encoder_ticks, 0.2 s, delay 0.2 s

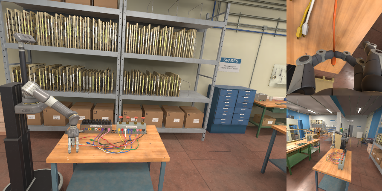R joints 68 68 48 103 120 -58 -69, 506 -285 66, -4 -6 -100, 28 -96 4, 0, tips 0 -12 159, 30 94 176, 0 9 161, -30 94 176. Torso joints 978. Base. Camera 862 -1673 925, 18 95 -24, 98 -17 8
2822,2826,2598,3219,3414,1384,1261,0,0,-12,159,30,94,176,0,9,161,-30,94,176,978,0,0,2048

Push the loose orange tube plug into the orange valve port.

2797,2794,2609,3162,3561,1342,1357,0,0,3,148,30,94,176,0,-16,143,-30,94,177,978,0,0,2048
